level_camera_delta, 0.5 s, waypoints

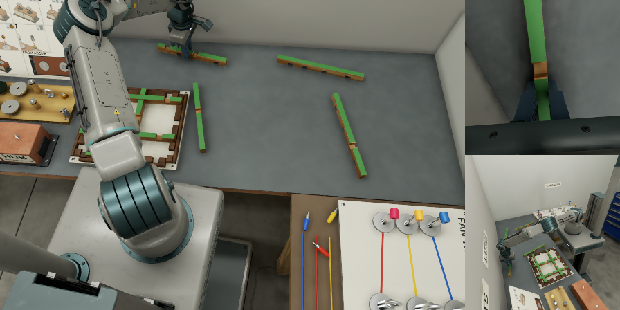R -164 894 848, 0 100 -1, -30 -1 -95, 14. Base. Camera 1762, -1 89 46, 100 2 0

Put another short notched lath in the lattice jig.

R494445469500486500486
